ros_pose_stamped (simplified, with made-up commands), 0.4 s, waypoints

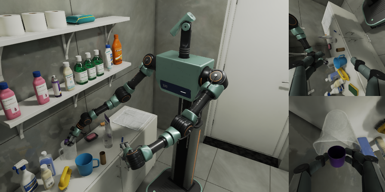R 623 -578 138, 58 -33 -74, 50 87 0, 36, tips 0 -27 145, 12 26 146, -12 27 147. L 547 -22 326, -37 -72 -59, 24 54 -81, 69, tips 0 44 145, 12 -42 147, -12 -42 147. Camera 1095 618 1135, -65 -59 -47, -67 74 0
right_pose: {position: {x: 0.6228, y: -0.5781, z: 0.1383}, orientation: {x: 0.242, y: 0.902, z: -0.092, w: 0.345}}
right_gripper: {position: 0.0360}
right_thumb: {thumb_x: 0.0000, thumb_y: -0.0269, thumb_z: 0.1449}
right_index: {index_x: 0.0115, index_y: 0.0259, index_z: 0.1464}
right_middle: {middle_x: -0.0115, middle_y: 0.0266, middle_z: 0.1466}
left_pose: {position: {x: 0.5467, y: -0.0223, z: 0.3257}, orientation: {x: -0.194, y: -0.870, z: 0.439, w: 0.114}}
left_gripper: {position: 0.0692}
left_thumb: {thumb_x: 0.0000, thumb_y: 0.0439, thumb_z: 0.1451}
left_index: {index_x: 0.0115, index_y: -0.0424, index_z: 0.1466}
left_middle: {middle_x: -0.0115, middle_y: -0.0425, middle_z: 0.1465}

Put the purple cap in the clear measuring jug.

right_pose: {position: {x: 0.6223, y: -0.5786, z: 0.1384}, orientation: {x: 0.242, y: 0.902, z: -0.093, w: 0.345}}
right_gripper: {position: 0.0439}
right_thumb: {thumb_x: 0.0000, thumb_y: -0.0304, thumb_z: 0.1450}
right_index: {index_x: 0.0115, index_y: 0.0298, index_z: 0.1465}
right_middle: {middle_x: -0.0115, middle_y: 0.0304, middle_z: 0.1467}
left_pose: {position: {x: 0.5465, y: -0.0224, z: 0.3257}, orientation: {x: -0.194, y: -0.870, z: 0.439, w: 0.114}}
left_gripper: {position: 0.0699}
left_thumb: {thumb_x: 0.0000, thumb_y: 0.0441, thumb_z: 0.1451}
left_index: {index_x: 0.0115, index_y: -0.0428, index_z: 0.1466}
left_middle: {middle_x: -0.0115, middle_y: -0.0431, middle_z: 0.1465}
